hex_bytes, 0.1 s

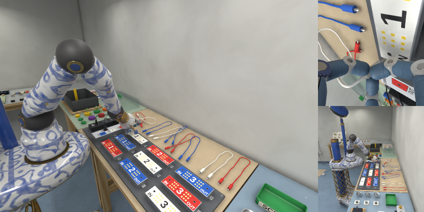R -151 470 826, 19 70 69, -96 28 -2, 6, tips 0 -11 133, 7 3 128, -11 9 134. Base. Camera 538, 1 37 93, 100 -1 0

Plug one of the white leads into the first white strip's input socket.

812803812812805806FFF800800800800800800800800800800800800
